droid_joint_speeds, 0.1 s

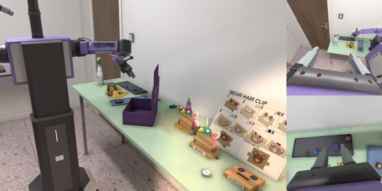R joints 84 133 73 121 21 71 68, 215 -694 142, 10 -60 -79, -99 -15 -1, 40. L joints 135 58 88 97 129 79 -61, 438 110 638, 17 -87 -47, -98 -12 -15, 94. Torso joints 755. Base. Camera -1465 162 647, 82 -47 -34, -50 -87 0

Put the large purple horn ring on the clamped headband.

[0.03, -0.30, -0.43, -0.32, -0.18, -0.33, 0.49, 0.58, 0.04, -0.06, 0.01, -0.09, 0.00, 0.07, 0.00, 0.00, -0.030, 0.000, 0.000, 0.00]
